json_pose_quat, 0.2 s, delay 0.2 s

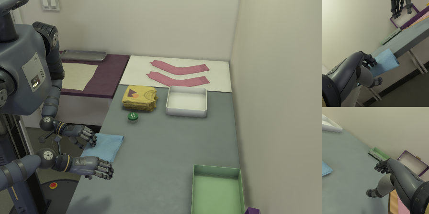R 400 -207 107, 33 21 -92, 91 17 37, 72, tips 15 3 124, 21 90 125, 4 90 125, -13 91 122, -27 91 109. L 262 43 -6, 64 -9 -77, -76 10 -64, 45, tips 15 -19 124, 21 -79 126, 4 -80 126, -13 -76 121, -28 -78 110. Base. Camera 718 -981 1042, -9 79 -60, 99 12 1
{"right": {"position": [0.400, -0.207, 0.107], "rotation": [0.065, 0.616, 0.761, 0.191], "gripper": 0.072, "thumb": [0.015, 0.003, 0.124], "index": [0.021, 0.090, 0.125], "middle": [0.004, 0.090, 0.125], "ring": [-0.013, 0.091, 0.122], "little": [-0.027, 0.091, 0.109]}, "left": {"position": [0.262, 0.043, -0.006], "rotation": [0.225, -0.618, 0.708, -0.257], "gripper": 0.045, "thumb": [0.015, -0.019, 0.124], "index": [0.021, -0.079, 0.126], "middle": [0.004, -0.080, 0.126], "ring": [-0.013, -0.076, 0.121], "little": [-0.028, -0.078, 0.110]}, "base": [0.000, 0.000, 0.000]}

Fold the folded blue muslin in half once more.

{"right": {"rotation": [0.064, 0.615, 0.762, 0.190], "thumb": [0.015, 0.004, 0.124], "ring": [-0.012, 0.091, 0.122], "little": [-0.027, 0.093, 0.108]}, "left": {"position": [0.270, 0.043, -0.012], "rotation": [0.285, -0.585, 0.679, -0.338], "gripper": 0.038, "thumb": [0.015, -0.021, 0.124], "index": [0.021, -0.075, 0.125], "middle": [0.004, -0.076, 0.125], "ring": [-0.013, -0.073, 0.121], "little": [-0.028, -0.074, 0.110]}}
